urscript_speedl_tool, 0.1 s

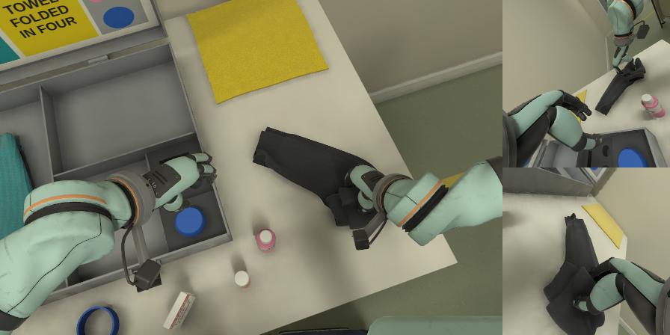R 158 642 192, 3 99 -10, -31 11 94, 18, tips 13 24 105, 18 54 106, 3 54 105. L -102 504 166, 9 99 11, -63 15 -76, 35, tips 12 -15 104, 18 -63 106, 3 -63 105. Base. Camera 666, -4 93 37, 100 5 0

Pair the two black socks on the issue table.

speedl(in_tool([0.001, 0.012, 0.001, -0.11, 0.00, 0.00]), a=5) # right
rq_move(183) # right
set_thumb([0.000, 0.000, 0.000]) # right
set_index([0.000, 0.000, 0.000]) # right
set_middle([0.000, 0.000, 0.000]) # right
speedl(in_tool([0.000, 0.000, 0.000, 0.00, 0.00, 0.00]), a=5) # left
rq_move(144) # left
set_thumb([0.000, 0.000, 0.000]) # left
set_index([0.000, 0.000, 0.000]) # left
set_middle([0.000, 0.000, 0.000]) # left
set_base([0.000, 0.000, 0.00])
